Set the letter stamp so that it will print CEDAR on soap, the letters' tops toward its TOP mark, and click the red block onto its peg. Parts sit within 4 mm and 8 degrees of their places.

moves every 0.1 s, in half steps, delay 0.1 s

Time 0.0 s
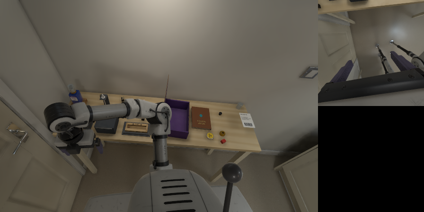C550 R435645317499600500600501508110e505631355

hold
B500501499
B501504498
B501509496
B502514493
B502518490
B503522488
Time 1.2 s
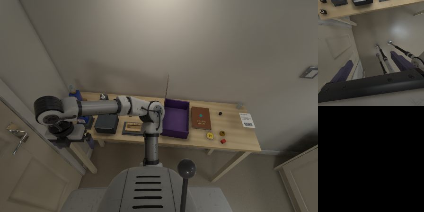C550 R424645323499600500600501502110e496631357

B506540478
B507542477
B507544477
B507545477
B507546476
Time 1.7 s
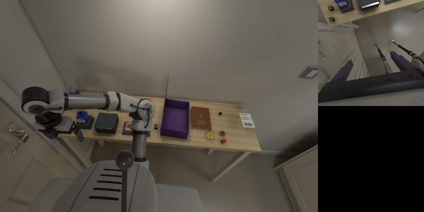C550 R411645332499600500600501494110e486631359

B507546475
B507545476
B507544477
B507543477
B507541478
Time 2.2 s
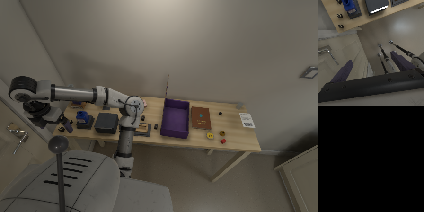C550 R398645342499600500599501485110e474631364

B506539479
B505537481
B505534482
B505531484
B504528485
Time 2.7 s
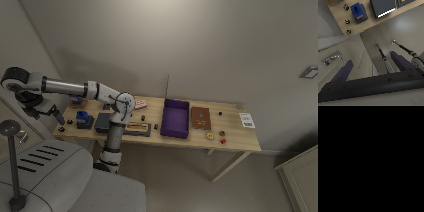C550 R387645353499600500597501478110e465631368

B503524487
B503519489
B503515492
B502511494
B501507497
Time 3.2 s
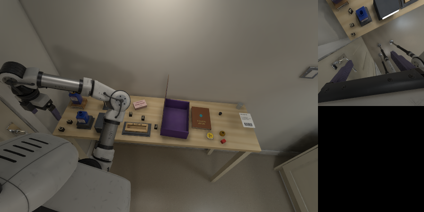C550 R381645359499600500596501473110e460631371

hold
hold
hold
hold
hold
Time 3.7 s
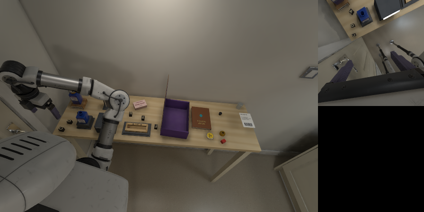C550 R380645360499600500596501473110e459631371

R500498500
R500488500e500488500
R500474500e500472500
R500458500e500458500
R500448500e498452498
R500446500e496452498
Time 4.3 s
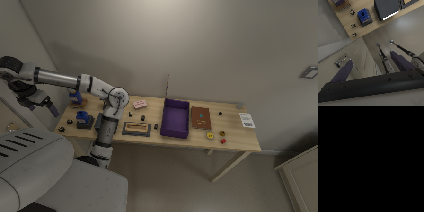C550 R380640360499600500596501473110e459626371

R500454500e498456500
R500456500e500456500
R500458500e500456500
R500456500e500456500
R500462500e502458502
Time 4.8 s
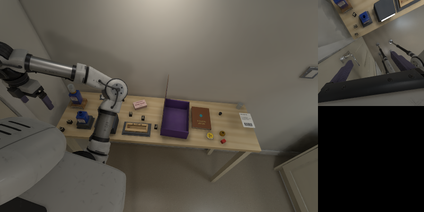C550 R380627360499600500596501473110e459614371

R500476500e504468502
R500492500
hold
hold
hold
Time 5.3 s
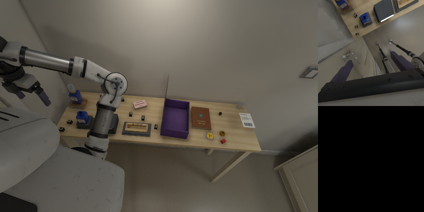C550 R380622360499600500596501473110e459608371

R494510504500502500460
R491524511500508500460
R487536517500520500460
R485540519502532500500
R485540517502538500460
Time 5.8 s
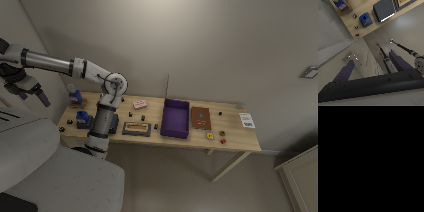C550 R379626362499600500594500466095e459609372

R485536515502540500460
R487534517502540498500
R487532517504540498500
R487532515502540500500e493510511
R487532515502540500500e489520517
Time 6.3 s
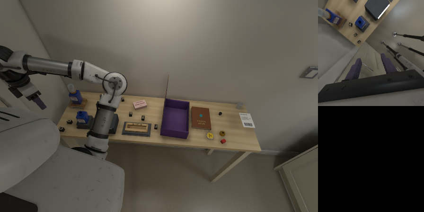C550 R375636367501600502576500435049e460606370

R487534517502540498500
R487534515502540498500
R487532513502540498500e489514513
R489532515502540498500e485524519
R487534515502540498500
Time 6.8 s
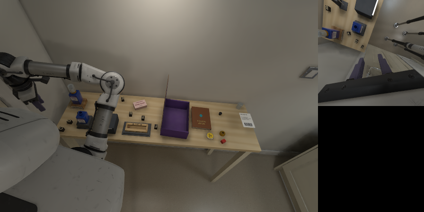C550 R372645370504600502548500412040e457609373

R487534515502540498500
R487532513500538500500e487520513
R487532515500538500500e485530519
R487534515500540498500e487518513
R489534515502540496500
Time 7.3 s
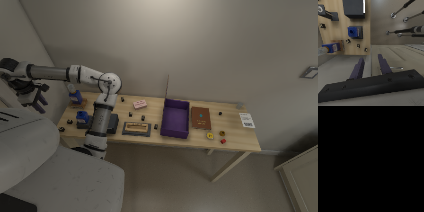C550 R368654374506600501514500401040e453614376

R487534513502540498500
R487534513500540498500
R489534513500540498500e487526515
R489534513500540498500e487536519
R489534513500540498500e489524513
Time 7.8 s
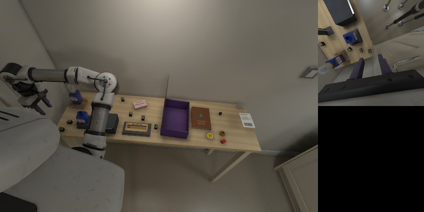C550 R365663378508600498477500403040e450615378

R489534511500540498500
R489534509500540498500
R489536511498540498500
R491536511498540498500
R491538509500540500500
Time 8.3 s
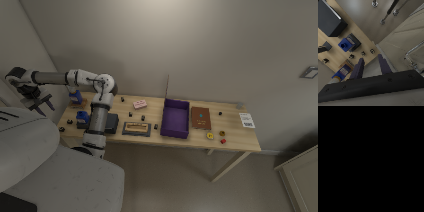C550 R362672381509599494443500418040e447619380

R490536507500540500500
R490538507498540498500
R493538509498540498500
R493538509498540498500
R492536507498540500500
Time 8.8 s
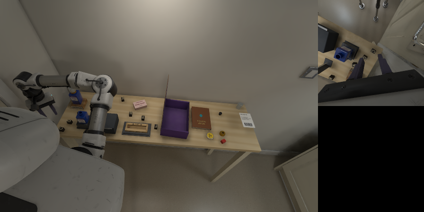C550 R360682383507599489417500444040e446622381

R492538505498540500500
R494538504500540500500
R494538504498540498500
R494538502498540500500
R494540502498540500500
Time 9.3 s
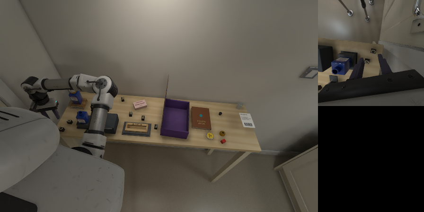C550 R358692385503599485403500477040e445624382

R496540502498540500500
R496540502498538500500
R496546502498534500500
R496552502498528500500
R498548500500518500500
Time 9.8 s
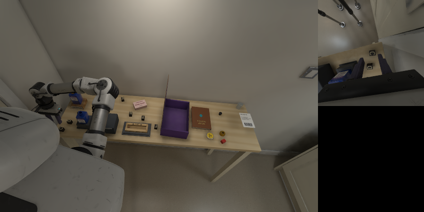C550 R357703386498599483401500512040e446628383

R498538500500508500500
R500524500
R500514500
hold
hold
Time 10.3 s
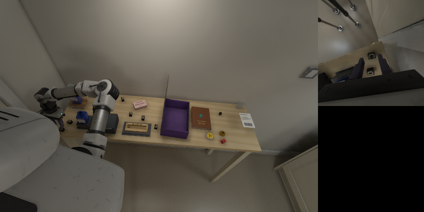C550 R356712386497598483402500521040e445631385

hold
R500514500500498500500
R500528500500496500500
R498540500500496500500
R498542500500496500500
R500532498
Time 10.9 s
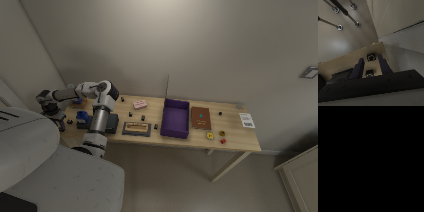C550 R356717386497598483402500519040e444634385

R500516500
R500506500
hold
hold
R500500500500500500460
hold
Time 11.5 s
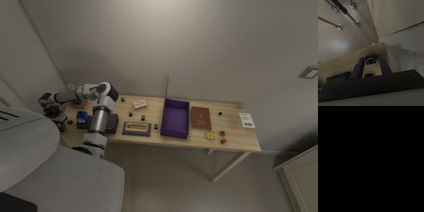C550 R356721386497598483402500518040e443637386

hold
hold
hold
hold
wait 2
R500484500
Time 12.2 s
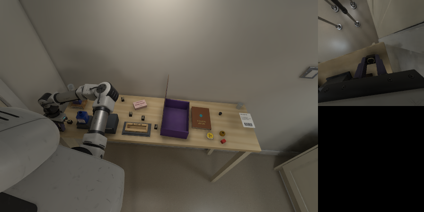C550 R356721386497598483402500518025e443637386

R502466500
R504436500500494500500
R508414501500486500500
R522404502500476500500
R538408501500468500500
